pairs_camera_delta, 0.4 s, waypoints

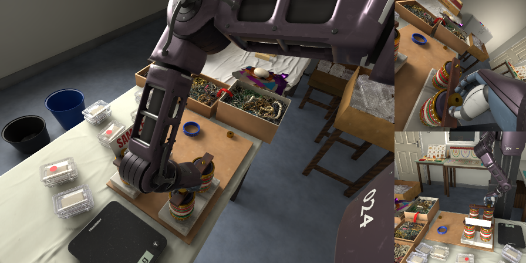R -36 139 572, -8 68 73, 80 -40 45, 28, tips 12 19 105, 20 59 105, 5 60 106, -9 34 56, -18 32 50. Base. Camera 693, 8 -68 -73

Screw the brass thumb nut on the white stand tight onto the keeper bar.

position x=+0 y=+0 z=+0 rotation rx=-0.2 ry=+0.6 rz=+0.6 grip=-20 thumb thumb_x=+0 thumb_y=+3 thumb_z=-1 index index_x=+0 index_y=-7 index_z=+0 middle middle_x=+0 middle_y=-8 middle_z=+0 ring ring_x=+0 ring_y=+1 ring_z=-1 little little_x=+0 little_y=+0 little_z=+0 | base forward=+0 left=+0 turn_left=+0.0
